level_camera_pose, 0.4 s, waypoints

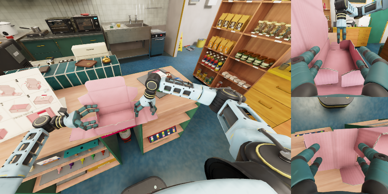R -7 485 354, -20 98 -6, -94 -21 -26, 84, tips 19 -51 131, 19 49 131, -19 52 131, -19 -51 131. L -269 437 295, 96 5 26, 26 0 -96, 86, tips 19 51 132, 19 -51 131, -19 -50 131, -19 50 131. Base. Head -20 45. Camera 1387, 0 71 71, 100 0 0
R498621339480598494406479474084t500500500i500500500m500500500r500500500 L433609324596505526526500404086t500500500i500500500m500500500r500500500 B500500500 E500500

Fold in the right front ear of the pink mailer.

R487621333480598495406479474088i500504499 L433610324596505526526500404086m500500501r500502499
